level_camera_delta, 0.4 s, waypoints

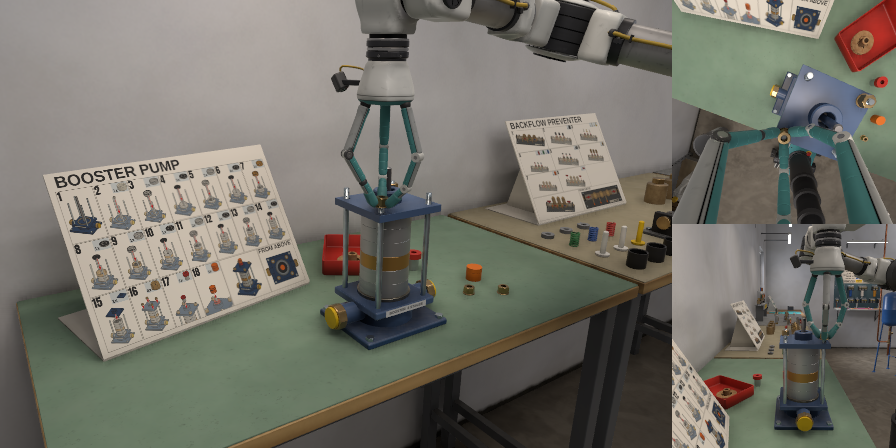R 72 220 806, 0 100 0, 91 0 42, 13, tips 0 -13 198, 11 7 198, -11 6 199. Camera 458, 0 31 95, 100 -1 0

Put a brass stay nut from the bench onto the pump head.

R500505500500500500487t500514495i479489491m522489490
